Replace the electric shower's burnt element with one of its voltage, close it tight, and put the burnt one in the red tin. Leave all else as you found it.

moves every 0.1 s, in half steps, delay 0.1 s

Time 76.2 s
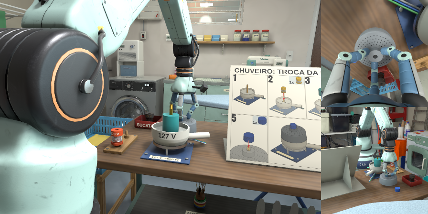C513 R522549454500600500403500476030t500479647i521513647m480512646e494444383

R485412453t500513495i483489492m515491493
R481414446t500514493i481488490m517490491
R481418444t500515493m517489491
R480418441
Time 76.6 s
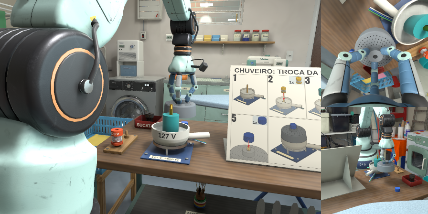C513 R518531443500600500403500476029t500479646i521512646m481512646e489431369

R479422438
R477426433
R476432427
R476450427
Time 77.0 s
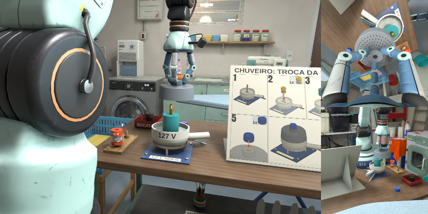C513 R513514429500600501403500476029t500479646i521512646m480512646e482421352

R478482436
R484518450
R490554469
R494576485
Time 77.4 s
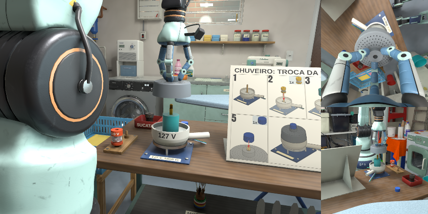C513 R510517417500600500403500476029t500479646i521512646m480512646e479418344

R498568495
R499546497
R500522500
R500506500t500512495i483490492m515491493
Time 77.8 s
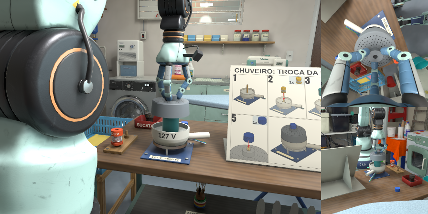C513 R509528417500600500403500476029t500479646i521512646m480512646e481419348

R500500500t500511496i485491493m513492494
Rt500512495i483490492m515491493
R500500500t500515493i481488490m517489491
R502506501
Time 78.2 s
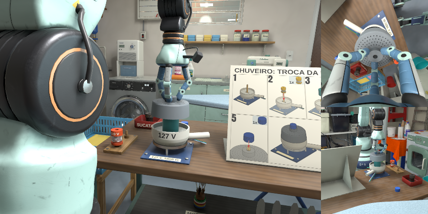C513 R509528417500600500403500476029t500479647i521512646m480511646e481419348

R504514502
R504520502
R502524501
R500528500
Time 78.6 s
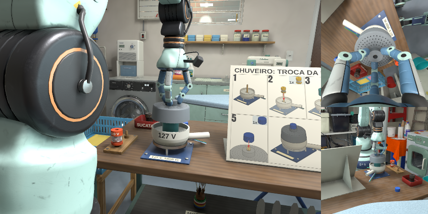C513 R510532417500600500403500476029t500479646i521512646m480511646e482420350

R500528500
R500524500
R500516500
R500508500
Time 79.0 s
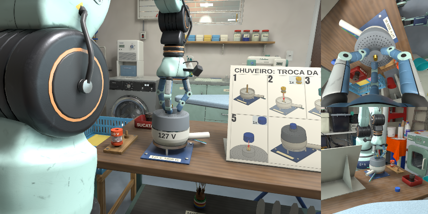C513 R510537417500600500403500476029t500479646i521512646m480511646e483421353

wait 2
R500500500t500508497i490494496m509494496
Rt500499500i499500500m501500500
R500498500t500498500i502501500m498501500
R500494500t500496500i503502500m497502500
R500478500t500489500i508505500m491505500
